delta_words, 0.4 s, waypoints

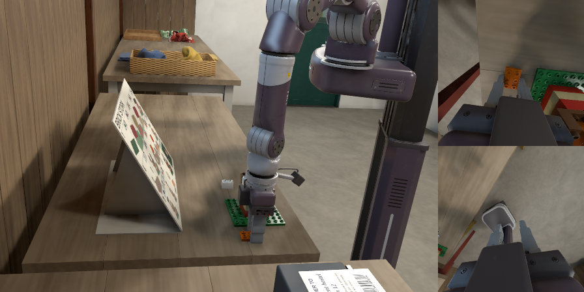R 248 202 1655, 0 100 0, 54 0 84, 37. L 119 512 818, 0 100 0, -10 0 99, 31. Base. Camera 525, 2 35 94, 100 -7 0

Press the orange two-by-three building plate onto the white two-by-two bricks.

R tipaway 0 L left 1 up 17 tipaway 0 close 31 B500500500
